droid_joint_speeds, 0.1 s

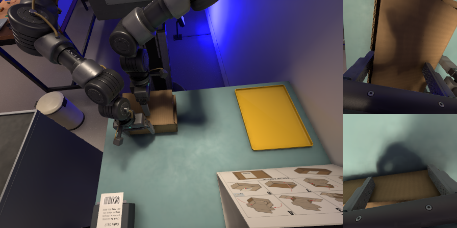R joints 90 -4 -122 61 -54 18 -19, 593 -10 891, -1 12 -99, 1 -99 -12, 100. L joints 102 0 -120 102 -60 -2 100, 491 34 950, 15 0 -99, 99 1 15, 89. Torso joints 801. Base. Camera 871 170 1522, -49 -6 -87, 3 100 -9

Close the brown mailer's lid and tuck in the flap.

[0.00, 0.01, 0.00, 0.02, 0.00, -0.02, 0.01, 0.45, -0.04, -0.02, -0.01, -0.04, 0.01, 0.14, -0.02, 0.01, 0.004, 0.000, 0.000, 0.00]
